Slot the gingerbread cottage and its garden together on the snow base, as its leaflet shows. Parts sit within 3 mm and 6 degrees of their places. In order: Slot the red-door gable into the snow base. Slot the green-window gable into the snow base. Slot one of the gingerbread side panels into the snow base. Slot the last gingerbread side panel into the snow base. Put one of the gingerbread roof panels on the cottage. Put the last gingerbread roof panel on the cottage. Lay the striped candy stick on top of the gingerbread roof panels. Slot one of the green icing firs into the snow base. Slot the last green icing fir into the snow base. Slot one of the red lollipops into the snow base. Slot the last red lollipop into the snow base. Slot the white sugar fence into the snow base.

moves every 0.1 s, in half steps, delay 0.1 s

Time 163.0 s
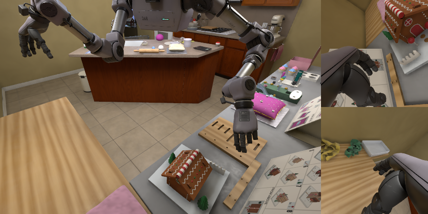C534 R380539404498600491403500526096t515488623i526605624m505606625r484606622l460602603e441548445 L583612354533593482547501588051t514486625i523420625m505419625r489460566l473463559e623537446

L499500502
hold
hold
hold
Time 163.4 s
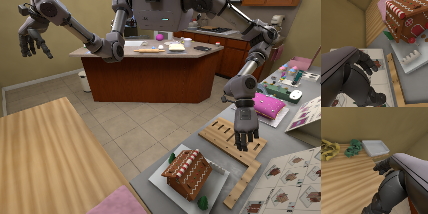C534 R380539404498600491403500526096t515488623i526605624m505606625r484606622l460602603e441548445 L583611354533593482547500588051t514486625i523420625m505419625r489460566l473463559e624535445

hold
hold
hold
hold
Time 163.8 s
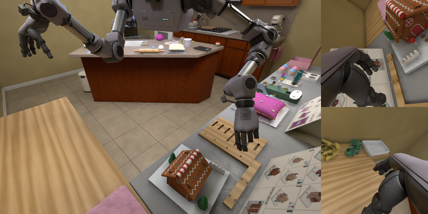C534 R380539404498600491403500526096t515488623i526605624m505606625r484606622l460602603e442548445 L583611354533593482547500588051t514486625i523420625m505419625r489460566l473463559e624535445

hold
hold
hold
hold
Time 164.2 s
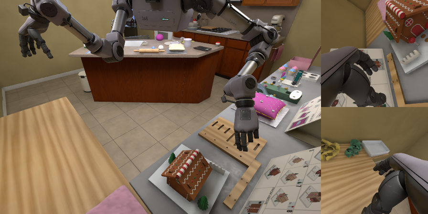C534 R380539404498600491403500526096t515488623i526605624m505606625r484606622l460602603e442548445 L583611354533593482547500588051t514486625i523420625m505419625r489460566l473463559e624535445

done
